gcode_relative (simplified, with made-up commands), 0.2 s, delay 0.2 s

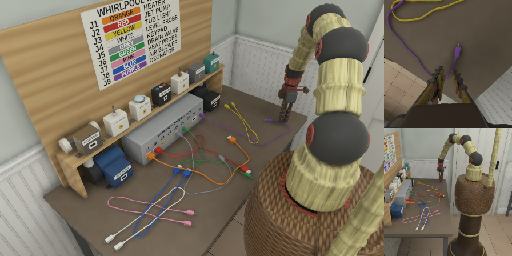R 177 -674 892, 0 -1 -100, 44 -90 1, 22. Base. Camera 147 568 1777, 31 -70 -64, -92 -40 -1

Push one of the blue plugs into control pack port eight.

G91 G1 X-0.5 Y0.0 Z6.7
